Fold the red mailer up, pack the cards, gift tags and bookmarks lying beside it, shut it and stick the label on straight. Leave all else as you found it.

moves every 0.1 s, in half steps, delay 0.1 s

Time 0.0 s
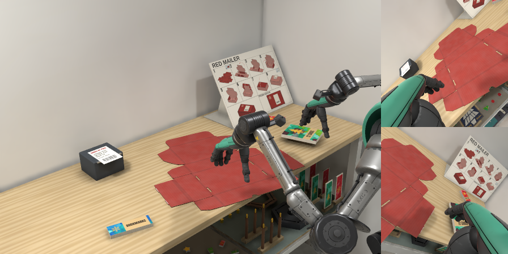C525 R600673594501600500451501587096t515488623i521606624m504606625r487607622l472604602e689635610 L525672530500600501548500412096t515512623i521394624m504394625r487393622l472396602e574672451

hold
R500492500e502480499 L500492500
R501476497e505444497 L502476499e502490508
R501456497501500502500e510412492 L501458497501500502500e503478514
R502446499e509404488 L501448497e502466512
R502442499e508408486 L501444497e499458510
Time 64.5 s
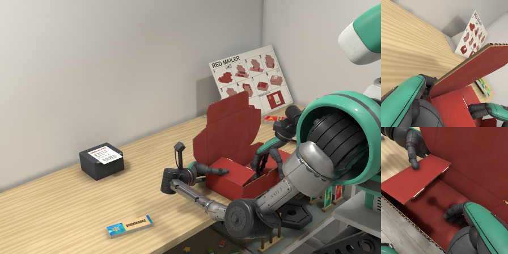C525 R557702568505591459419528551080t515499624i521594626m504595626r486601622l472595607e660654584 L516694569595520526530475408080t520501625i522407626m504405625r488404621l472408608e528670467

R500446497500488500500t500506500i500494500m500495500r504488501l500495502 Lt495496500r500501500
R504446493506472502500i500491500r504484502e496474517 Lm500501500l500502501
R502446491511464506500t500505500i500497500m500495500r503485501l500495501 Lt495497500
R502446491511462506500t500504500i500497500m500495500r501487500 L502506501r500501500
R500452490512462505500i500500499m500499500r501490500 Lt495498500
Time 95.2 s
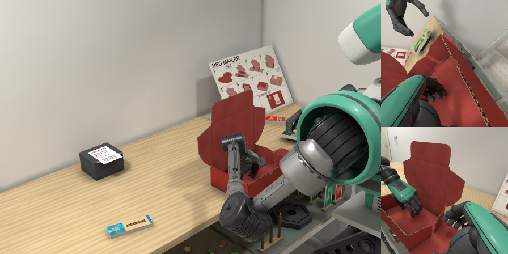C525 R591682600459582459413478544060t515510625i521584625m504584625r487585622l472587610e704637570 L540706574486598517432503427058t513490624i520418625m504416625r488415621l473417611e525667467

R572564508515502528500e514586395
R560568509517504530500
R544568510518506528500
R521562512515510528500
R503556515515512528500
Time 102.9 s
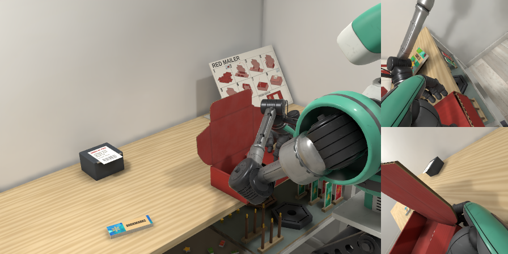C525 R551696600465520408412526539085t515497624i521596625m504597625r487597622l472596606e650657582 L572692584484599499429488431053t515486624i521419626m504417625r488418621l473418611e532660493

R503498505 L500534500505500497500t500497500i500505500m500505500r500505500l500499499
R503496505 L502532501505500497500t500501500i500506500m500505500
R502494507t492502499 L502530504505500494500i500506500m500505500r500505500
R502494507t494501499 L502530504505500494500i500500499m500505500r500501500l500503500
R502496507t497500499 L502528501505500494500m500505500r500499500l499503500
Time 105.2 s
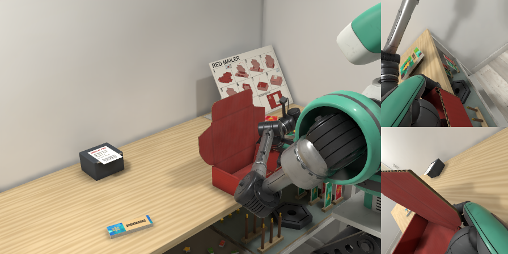C525 R551694601465521409412525540085t515497625i521596625m504597625r487597622l472596606e651657582 L575706586492599507428500431024t515474624i521436625m504435625r488431621l472434609e536666488

Lt502477493i499514495m500508497r500502500
R501500498 Lt502476492i500515495r500503500
R503500497 Lt502475492m501509497
Lt502474492i499516495r500503499
hold
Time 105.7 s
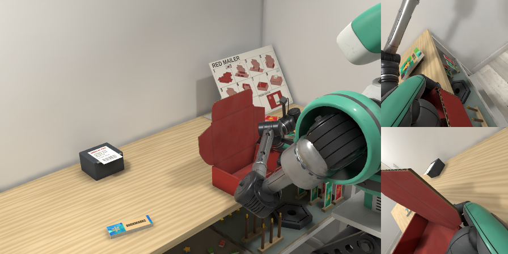C525 R551694600465521409412525540085t515497625i521596625m504597625r487597622l472596606e651657582 L575706586492599507428500431022t515473624i521437625m504436625r488434621l472434609e536666488

R500498500 Lt502473490i499518494m500510496r500503499
Lt502474490i500518493m500511496l500501500
Lt503475490i500518493m500510496
Li499515494m500507498r500501500
Lt503478491i498516494m500507498r500501500l500501500
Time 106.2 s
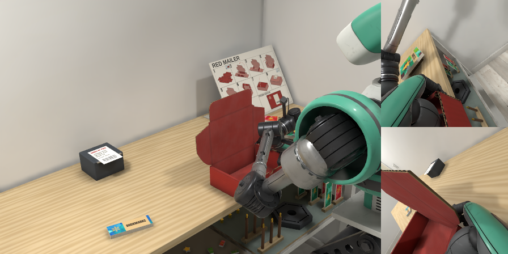C525 R551694600465521409412525540085t515497625i521596625m504597625r487597622l472596606e652657582 L575706586492599507428500431004t515462622i521444624m504442623r488437620l472435609e536666488

R500498500 L500496500t503476490i498517494m500508498
R500496500 L500494500t503474489i499518493m501509497r500502500
L500494500t504472487i501520491m501511496l500501500
Lt505471486i502521490
hold
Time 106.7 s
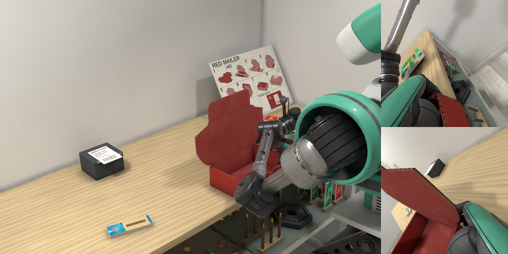C525 R551693600465521409412525540085t515497625i521596625m504597625r487597622l472596606e652657582 L575706586493599507428500431004t513463622i516445624m504444624r488439620l473436609e535666488

Lr500502500l500501500
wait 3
Li498520491m500511495r500502500l500501500
L501498498
L503498497
hold
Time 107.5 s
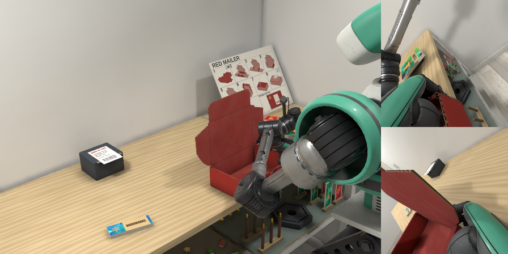C525 R551693600465521409412525540085t515497625i521596625m504597625r487597622l472596606e652657582 L575705586492599507428500431003t514464623i521446625m503445625r488443620l473438609e535666488

hold
hold
R500508500504500508500
R501516498507500516500
R501522498509498520500 Lm502511494r500502500
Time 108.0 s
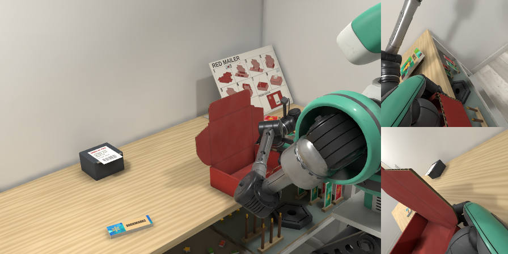C525 R551694600464521409411521540085t517496625i521596625m504597625r487597622l472596606e651657582 L575705586492599507428500431003t514464623i521446625m503445625r488443620l473439609e535666488

R501524498511500522500t496501500 Lt503477490i499515493m501509495
R501520498508500515500t491502500 Lt501492497i499505498m500503498r500501500
R503514497505500507500t489503500 L500494500t499500500i500499500m499499500r500499500l500499500
Rt483503500 Lt500501500i499498500m500498500r500498500l500498500
Rt480503500 Lt500501500i500498500m500498500r500497500l500497500
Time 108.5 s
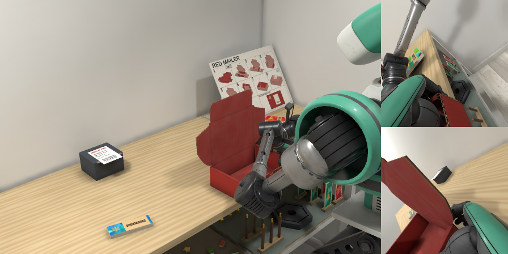C525 R551696600462520410409508540086t529495624i521596625m504597625r487597622l472596606e649660579 L575706586492599507428500431007t514466624i521445625m503444625r488443621l473438609e535666488

Rt478503500 Lt500501499i500498500m500498500r500496500l500497500
Rt477504500 Lt500505500i500493500m500493500r500494500l500494500
R501512498t476504499 Lt500507500i500492500m500493500r500494500
Lt501506501m501494500r500496501l500498500
Rt475505499 Lt501501501
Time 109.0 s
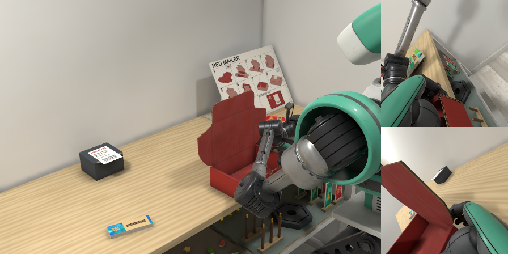C525 R551696600462520410409509540086t526495624i521596625m504597625r487597622l472596606e649660579 L575705586492599507428500431020t514472623i521437625m503436625r488435621l473431609e535666488

Rt474505499
Rt472505498
Rt472506498
Rt471506498
Rt471506498
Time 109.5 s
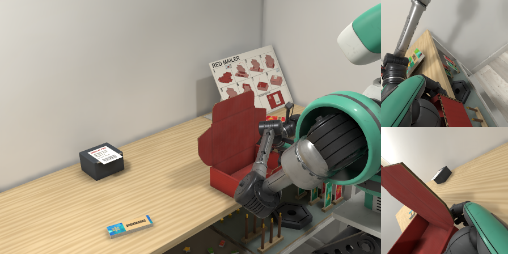C525 R551696600462520410409509540086t524495624i521596625m504597625r487597622l472596606e649660579 L575705586492599507428500431022t515472624i522435625m504435625r488434622l473432609e535666488

Rt470507497
hold
Rt470507497
hold
Rt470508497
Rt469508497
L498502506
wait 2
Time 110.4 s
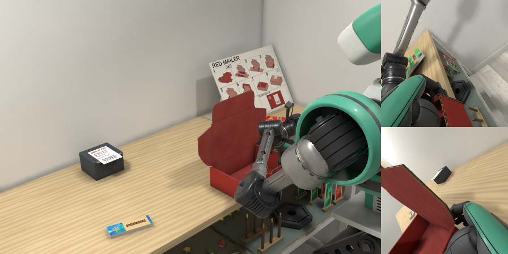C525 R551695600462520410409510541086t521496624i521596625m504597625r487597622l472596606e649659580 L575705586492599507428500431022t515472624i521435625m504435625r488434622l473432609e535666488

Rt471508497 L497502503
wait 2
R503508503501500498500 Lt500495500i499504500m500504500r500505500l500504501
R502498504499500492500e510488510
R501488506496500489500t472508496 Lt500495500i500505500m500504500r500505500l500505500
R502484510496500489500t477508496 Lt500496500i500505500m500504500r500505500l500506500
